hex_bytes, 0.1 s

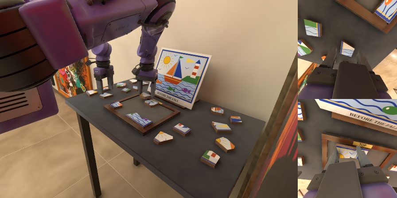R -5 328 735, 0 100 0, 93 0 -37, 57. L -222 333 790, 0 100 0, -49 0 -87, 64. Base. Camera 1179, 1 44 90, 100 -2 0

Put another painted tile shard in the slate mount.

7F57FD81F8008008007F780B80981D80080080050E800800800
